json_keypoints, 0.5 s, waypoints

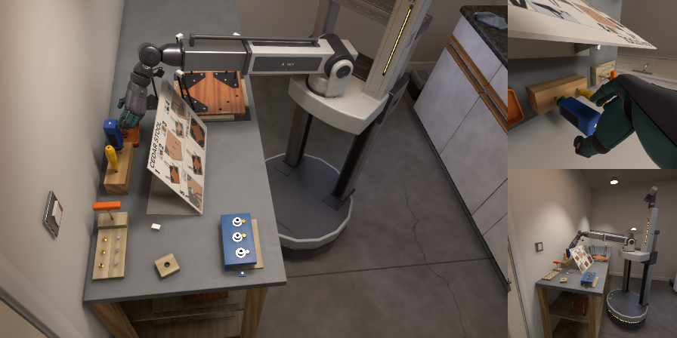R 730 -373 233, 47 -55 -70, 42 83 -37, 65, tips 15 7 122, 21 88 123, 4 88 123, -13 89 120, -27 87 105. Base. Camera 1212 525 1192, -50 -36 -79, -65 76 7
{"arm": {"points": [674.2, -307.7, 316.6, 711.9, -408.7, 248.7, 748.1, -337.8, 217.4], "thumb": [15.1, 7.2, 122.2], "index": [20.9, 87.6, 122.7], "middle": [4.4, 87.9, 122.7], "ring": [-12.5, 89.0, 119.6], "little": [-27.1, 87.2, 104.6]}, "base": [0.0, 0.0, 0.000]}

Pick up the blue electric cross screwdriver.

{"arm": {"points": [701.5, -305.9, 330.5, 715.0, -401.2, 247.0, 774.4, -341.2, 232.1], "thumb": [14.9, 7.1, 122.2], "index": [20.9, 88.6, 122.7], "middle": [4.4, 87.3, 122.7], "ring": [-12.6, 88.8, 119.6], "little": [-27.0, 87.0, 104.7]}, "base": [0.1, 0.1, 0.000]}
